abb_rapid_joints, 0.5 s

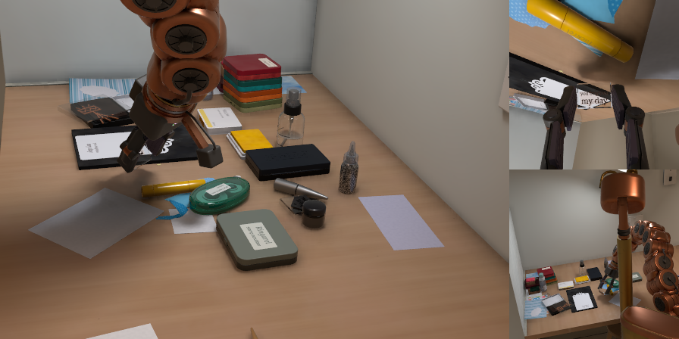R joints -67 15 17 19 10 22 46, 271 506 799, -52 23 -82, -18 -97 -16, 41. Torso joints 485. Camera 833 -217 1236, -41 79 -45, 87 49 5
MoveAbsJ [-66.5,15.4,16.8,19.0,10.4,22.4,46.0], vmax, fine, tool0;
g_MoveTo 40.8;
Set_torso [484.8];

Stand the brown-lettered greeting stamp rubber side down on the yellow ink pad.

MoveAbsJ [-67.5,14.3,10.1,19.3,7.4,18.5,45.0], vmax, fine, tool0;
g_MoveTo 33.1;
